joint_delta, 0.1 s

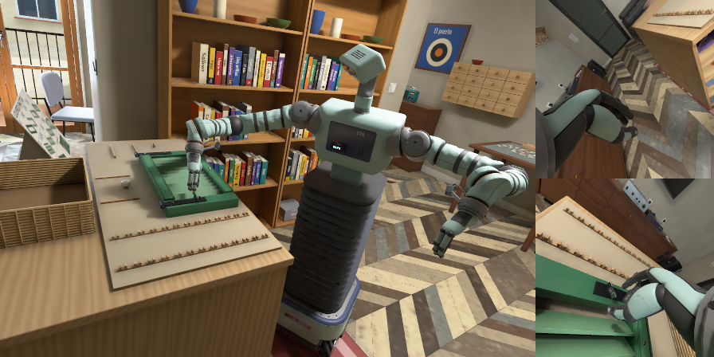R joints 43 66 -18 83 104 -78 2, 575 -373 90, -1 0 -100, 84 54 -1, 29, tips 19 23 105, 18 76 105, 3 54 105. L joints 37 86 -17 103 107 -73 25, 519 401 163, 0 0 -100, -94 34 0, 12, tips 12 -27 104, 20 -51 105, 6 -52 105. Torso joints 191. Base. Camera 1352 296 600, -82 -41 -40, -50 86 13

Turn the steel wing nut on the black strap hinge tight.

R484504489559388536674499t500500500i500500500m500501500 L500498499499498500500499t500500500i500500500m500500500 T501 B500500500
